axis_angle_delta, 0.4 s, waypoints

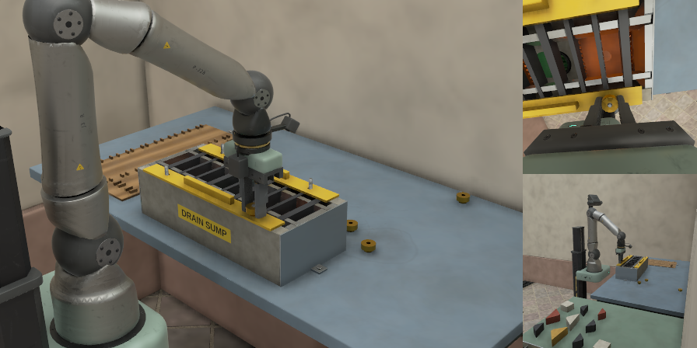R 340 -85 124, 0 0 -100, -5 -100 0, 27. Base. Camera -528 -1011 777, 63 65 -42, 72 -70 -2

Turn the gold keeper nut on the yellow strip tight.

position: 0.0 0.0 0.1; rotation: 0.00 0.00 -1.00 4.9; gripper: 0.0
base: 0.0 0.1 0.0
